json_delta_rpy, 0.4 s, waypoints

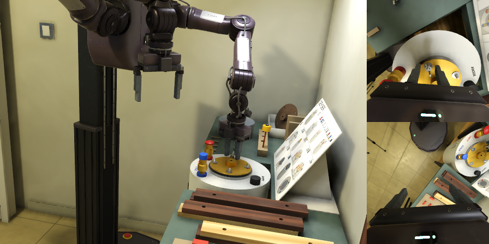R 323 -280 1158, 0 -1 -100, 58 82 -1, 110. L 448 85 878, 0 0 -100, 96 -29 0, 38. Base. Camera 833 -1193 1430, -40 86 -31, 90 44 6

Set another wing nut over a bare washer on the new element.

{"right": {"position": {"x": 0.2, "y": 0.1, "z": 0.0}}, "left": {"position": {"x": 0.0, "y": 1.2, "z": 20.3}, "rotation": {"roll": -0.2, "pitch": 0.0, "yaw": 0.2}}, "base": {"forward": 0.1, "left": 0.1, "turn_left": 0.0}}
